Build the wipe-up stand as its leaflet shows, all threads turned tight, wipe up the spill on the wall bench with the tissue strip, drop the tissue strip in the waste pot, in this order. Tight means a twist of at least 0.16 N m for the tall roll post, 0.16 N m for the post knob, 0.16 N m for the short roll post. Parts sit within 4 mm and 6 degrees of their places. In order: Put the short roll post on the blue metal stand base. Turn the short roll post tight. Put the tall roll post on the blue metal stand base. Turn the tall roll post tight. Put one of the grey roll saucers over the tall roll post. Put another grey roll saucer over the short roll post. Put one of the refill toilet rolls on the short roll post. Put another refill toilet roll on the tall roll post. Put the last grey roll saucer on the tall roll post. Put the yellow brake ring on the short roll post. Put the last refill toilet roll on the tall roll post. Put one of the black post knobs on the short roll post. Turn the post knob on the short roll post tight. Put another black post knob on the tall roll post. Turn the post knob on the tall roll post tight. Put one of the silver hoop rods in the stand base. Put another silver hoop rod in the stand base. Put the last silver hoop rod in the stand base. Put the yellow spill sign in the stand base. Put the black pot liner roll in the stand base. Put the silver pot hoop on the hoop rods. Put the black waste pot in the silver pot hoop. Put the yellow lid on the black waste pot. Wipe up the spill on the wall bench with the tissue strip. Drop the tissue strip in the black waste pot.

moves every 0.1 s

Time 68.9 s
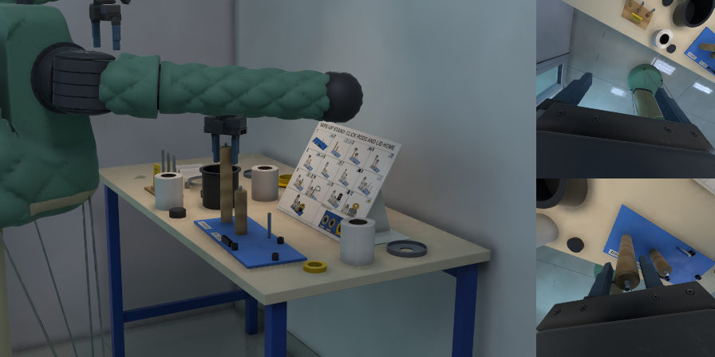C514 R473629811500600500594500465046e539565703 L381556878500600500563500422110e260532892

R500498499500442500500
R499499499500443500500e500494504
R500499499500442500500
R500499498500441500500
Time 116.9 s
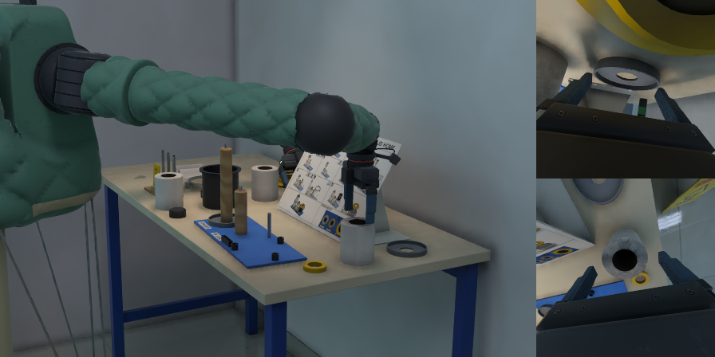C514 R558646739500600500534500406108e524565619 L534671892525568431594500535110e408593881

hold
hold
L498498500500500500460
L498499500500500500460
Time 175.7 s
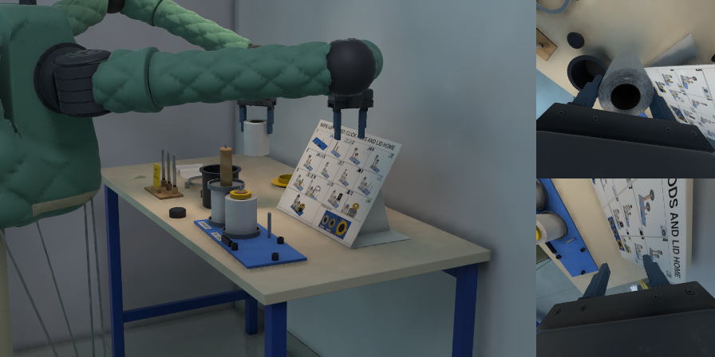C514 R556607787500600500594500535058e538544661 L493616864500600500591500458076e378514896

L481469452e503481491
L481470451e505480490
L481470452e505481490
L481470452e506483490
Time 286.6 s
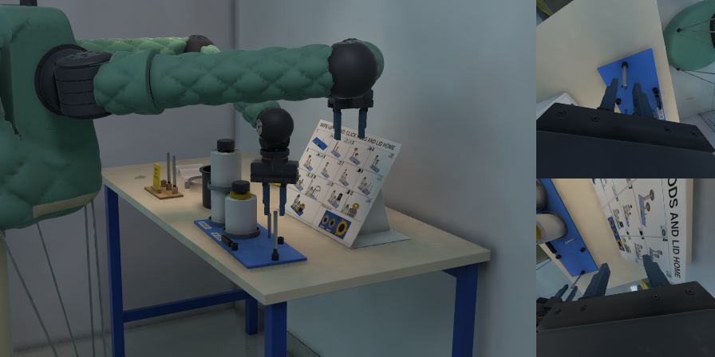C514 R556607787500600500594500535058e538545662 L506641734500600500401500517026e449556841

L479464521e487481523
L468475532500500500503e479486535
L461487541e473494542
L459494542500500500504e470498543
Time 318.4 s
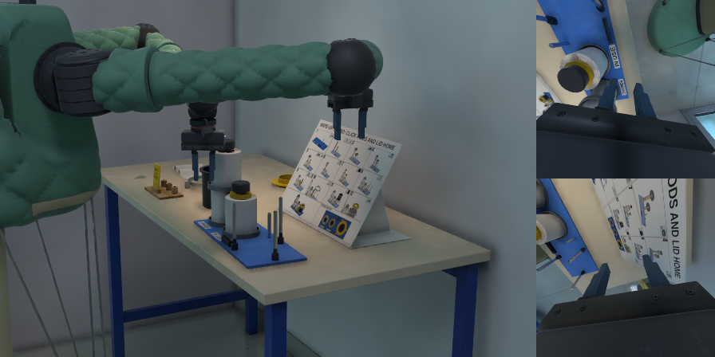C514 R556607787500600500594500535058e538544662 L458633783500600499400500501030e404551890

L466502548501493500500e444500534
L467501549501494500500e442499531
L467501550500493501503e438500529
L469502550500494500500e437500525
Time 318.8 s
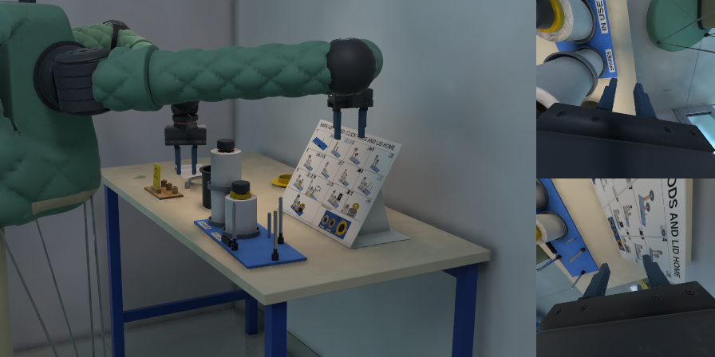C514 R556607787500600500594500535058e538544662 L445634803500600499400500491031e379549903

L471503551500494500504
L473501553501493500500
L473502553500493501500
L474502554500493501500
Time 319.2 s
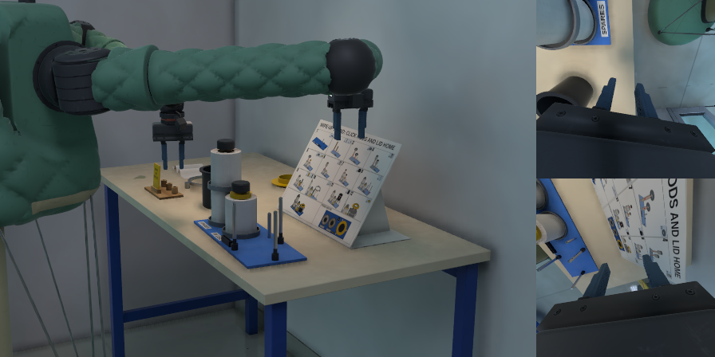C514 R556607787500600500594500535058e538544662 L434636826500600499402500482034e351550911

L477502553500494500500e440501506
L479502554501494500500e444501503
L480501555501493500500e445501501
L481501556501493500500e448503499
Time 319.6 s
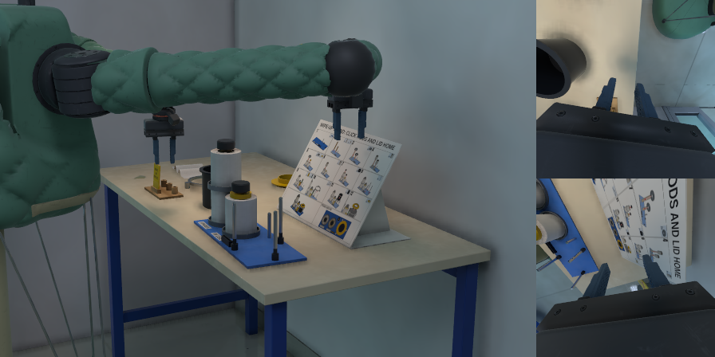C514 R556606787500600500594500535058e538545662 L425637848500600500404500473034e325551913

L482501556500493500500e453501497
L483502556500494500500
L485501557501494500500
L485502555501493500500
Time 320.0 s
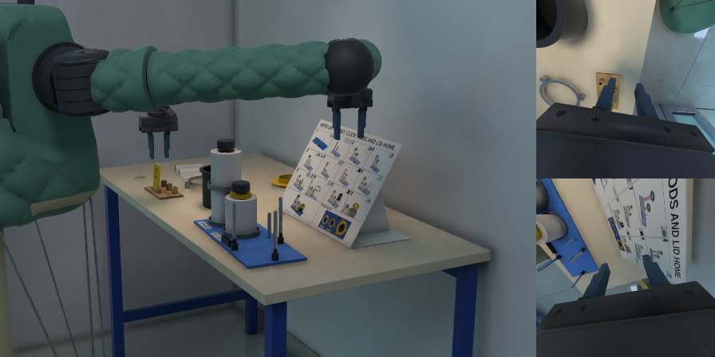C514 R556606787500600500594500535058e538544662 L419638872500600500407500464034e304552911

L485502556501493500500
L486504551500494500500e482502495
L488507545500495500500e487500497
L491510533501496500500
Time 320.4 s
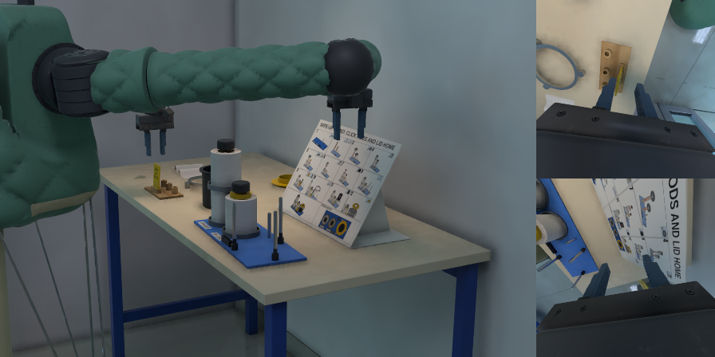C514 R556606788500600500594500535058e538545662 L413641892500600499410500457034e292553908

L494513522501496500500
L496512513
L498507507
L499502501501499500500
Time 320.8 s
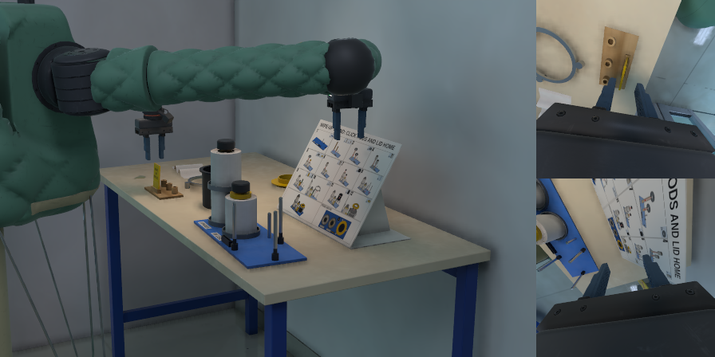C514 R556607788500600500594500535058e538544662 L412645898500600500411500454034e291554908

L499500499
hold
hold
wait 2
L501498498
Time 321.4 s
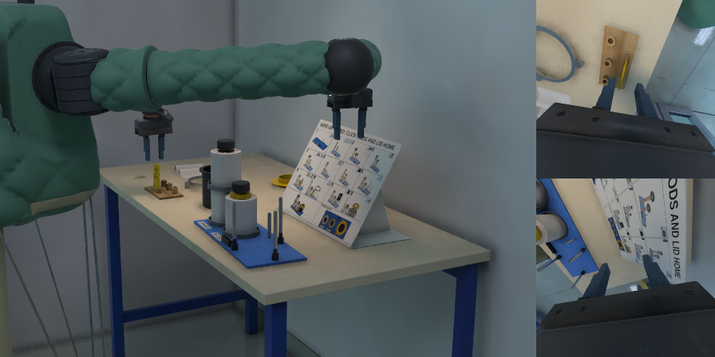C514 R556606788500600500594500535058e538544662 L412646898500600500412500453034e291554908

hold
L501498498
hold
hold
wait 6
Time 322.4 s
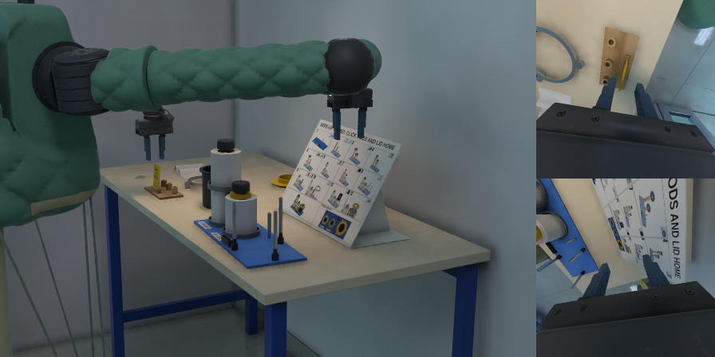C514 R556606788500600500594500535058e538544662 L412646897500600500412500453034e291554908

L500514498500501500500
L500528498
L499528498
L499517499
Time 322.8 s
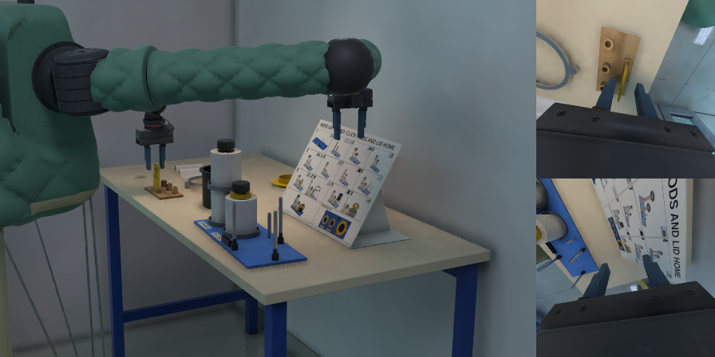C514 R556607788500600500594500535058e538544662 L412654897500600500411500454034e293557908

L499506499
hold
hold
L500498499500500500466
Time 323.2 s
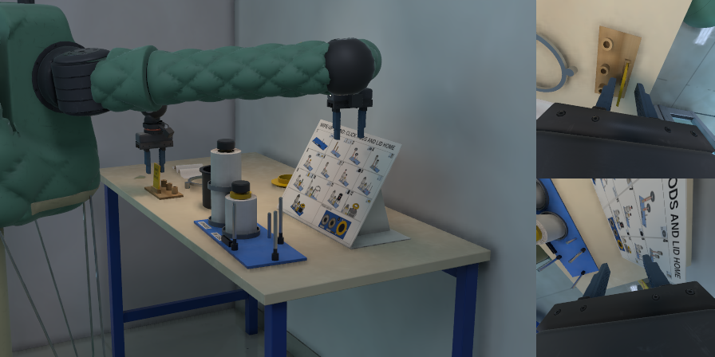C514 R556606787500600500594500535058e538544662 L412656897500600500411500454034e293558908

hold
L500499499
hold
hold
hold
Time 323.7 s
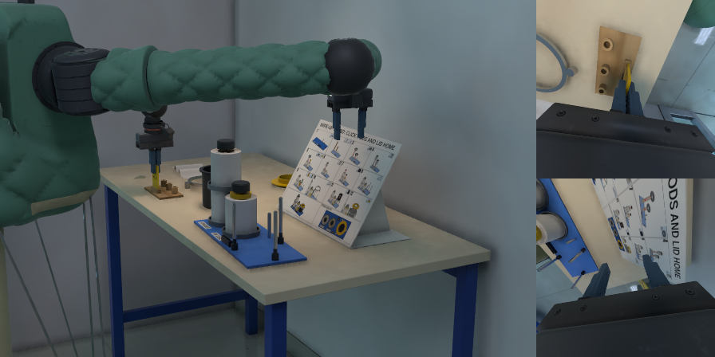C514 R556607788500600500594500535058e538544662 L412656897500600500411500454003e294558908

L500487499
Re501502506 L500476497e503492501
L501469485e504490501
L501470469e506491502
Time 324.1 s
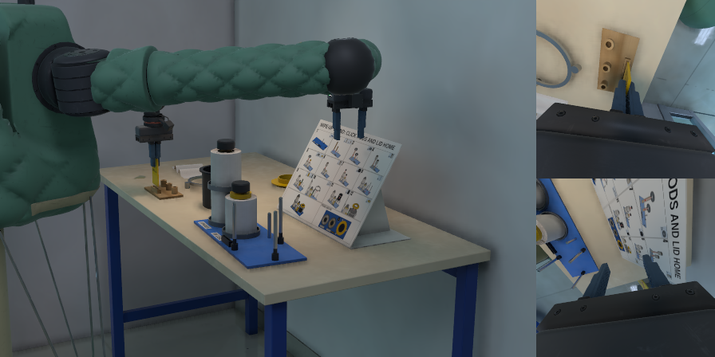C514 R556607788500600500594500535058e538544662 L412649895500600500411500454003e292555908

L502478454500501500500
L503489446
L503497442
Re501502507 L503500442e531501507
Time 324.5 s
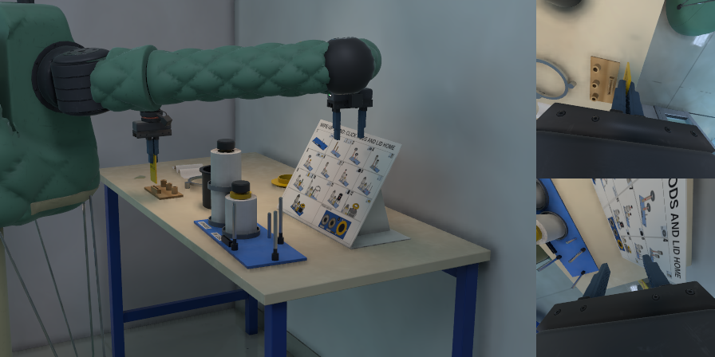C514 R556606787500600500594500535058e538544662 L414644875500600500411500455003e297554909

L503501441500501500500e536501507
L504501442e540502507
L506500442499501500500e546504506
Re501506505 L509501442e553505507
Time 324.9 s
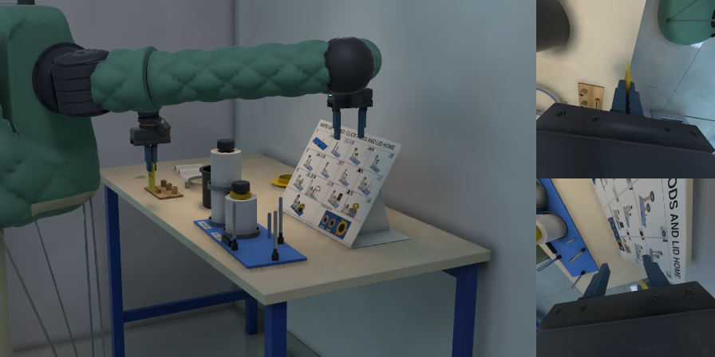C514 R556606787500600500594500535058e538544662 L416644851500600500410500456003e311555912

L513501445e558505504
L517502446500501500500e565505502
L521501445
L524502446500501500500
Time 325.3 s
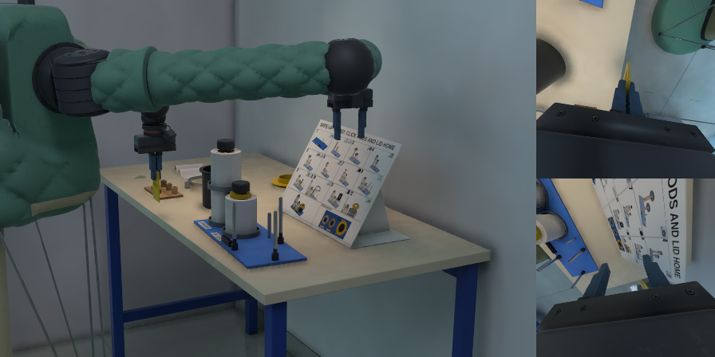C514 R556607787500600500594500535058e538544662 L423646828500600500410500457003e337556913

L526501449
L528501450e573509486
L530501452499501500500e570509482
L531501453e566508480
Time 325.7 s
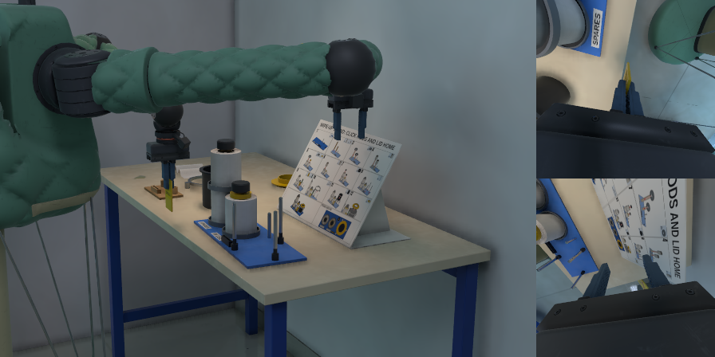C514 R556607787500600500594500535058e538544662 L435647808499600500409499458003e367560908

L533501454
L534501456500501499500
L535501457
L535501458e554509469
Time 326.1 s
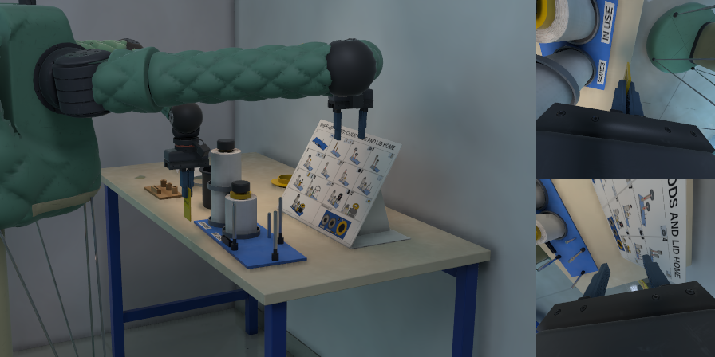C514 R556607787500600500594500535058e538544662 L450648789499600500409499459003e393564897

L537501458e552509467
L538501459500501499500e548508467
L536501462e543509467
L532500467e536506470
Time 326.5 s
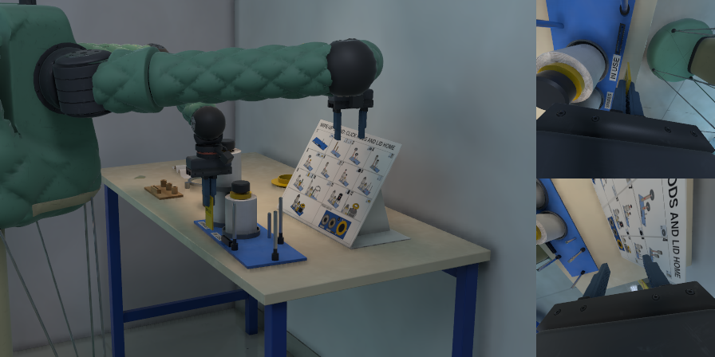C514 R556607787500600500594500535058e538544662 L466648772499600500409500459003e414566883

L524501474
L519500480
L513499487
L508499492
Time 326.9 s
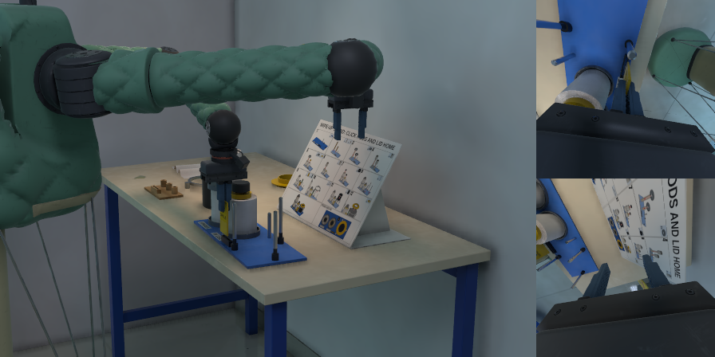C514 R556607787500600500594500535058e538544662 L475649763500600500409500459003e423567875

hold
hold
hold
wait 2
L498499501
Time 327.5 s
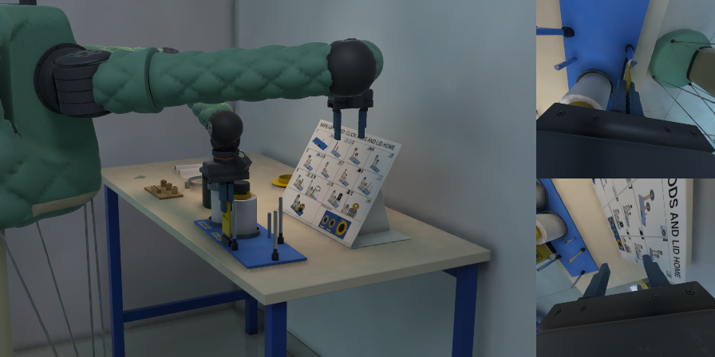C514 R556607787500600500594500535058e538544662 L476649762500600500409500459003e424568874

hold
L498499501
L498498501500501500500
hold
